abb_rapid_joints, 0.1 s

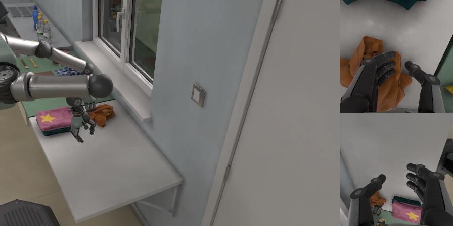R joints 102 39 -124 134 -66 -23 -1, 402 -188 965, 21 -2 -98, -98 -1 -21, 47, tips 0 -34 145, 23 32 147, 0 31 147, -23 32 147. L joints 68 22 -99 47 -62 -2 21, 618 237 783, 0 -4 -100, 8 100 -4, 20, tips 0 29 145, 23 -10 147, 0 -9 146, -23 -8 146. Torso joints 837. Base. Camera -156 -1453 2049, 55 63 -55, 80 -59 12
T_ROB_R: MoveAbsJ [102.0,39.4,-123.6,134.1,-65.6,-23.1,-0.6], vmax, fine, tool0;
T_ROB_R: g_MoveTo 47.3;
T_ROB_R: Set_thumb [0.0,-33.6,144.8];
T_ROB_R: Set_index [23.0,31.8,146.6];
T_ROB_R: Set_middle [0.0,31.4,146.5];
T_ROB_R: Set_ring [-23.0,31.8,146.5];
T_ROB_L: MoveAbsJ [68.0,22.2,-98.8,46.8,-62.4,-1.6,20.9], vmax, fine, tool0;
T_ROB_L: g_MoveTo 20.2;
T_ROB_L: Set_thumb [0.0,29.1,145.2];
T_ROB_L: Set_index [23.0,-9.7,146.6];
T_ROB_L: Set_middle [0.0,-8.8,146.0];
T_ROB_L: Set_ring [-23.0,-8.0,145.9];
Set_torso [836.9];
Set_base [0.0,0.0,0.0];

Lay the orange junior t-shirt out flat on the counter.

T_ROB_R: MoveAbsJ [102.0,39.4,-123.5,134.1,-65.6,-23.0,-0.6], vmax, fine, tool0;
T_ROB_R: g_MoveTo 47.5;
T_ROB_R: Set_thumb [0.0,-34.0,144.5];
T_ROB_R: Set_index [23.0,32.1,146.6];
T_ROB_R: Set_middle [0.0,31.3,146.6];
T_ROB_R: Set_ring [-23.0,32.2,146.5];
T_ROB_L: MoveAbsJ [67.9,21.8,-99.0,46.2,-62.4,-1.4,20.8], vmax, fine, tool0;
T_ROB_L: g_MoveTo 27.6;
T_ROB_L: Set_thumb [0.0,36.0,145.4];
T_ROB_L: Set_index [23.0,-9.7,147.0];
T_ROB_L: Set_middle [0.0,-9.4,146.4];
T_ROB_L: Set_ring [-23.0,-10.3,146.7];
Set_base [0.1,-0.1,0.0];
